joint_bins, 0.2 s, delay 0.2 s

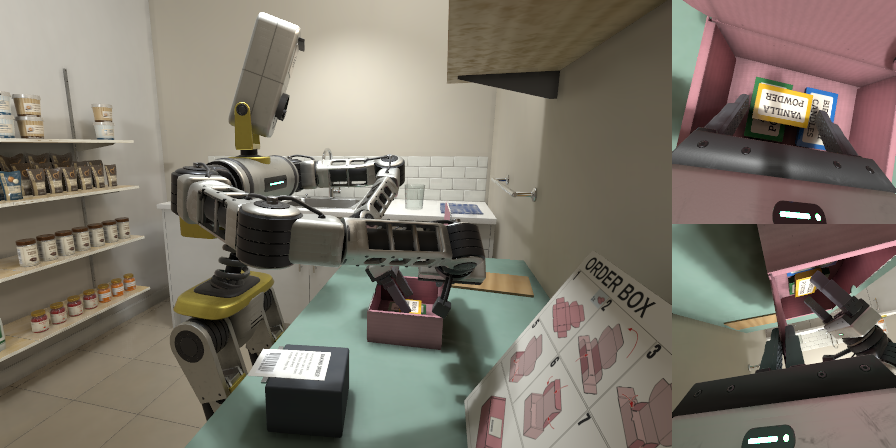R joints 83 38 -90 71 -39 67 -80, 521 -82 135, -12 81 -57, -99 -14 2, 7. L joints 94 13 -113 112 -127 79 -67, 435 15 46, 54 4 -84, 8 -100 0, 93. Torso joints 443. Base. Camera 539 -848 405, -30 93 -20, 95 31 0

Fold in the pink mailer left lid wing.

128 128 128 128 128 128 128 0 137 139 142 138 147 134 131 216 128 128 128 128
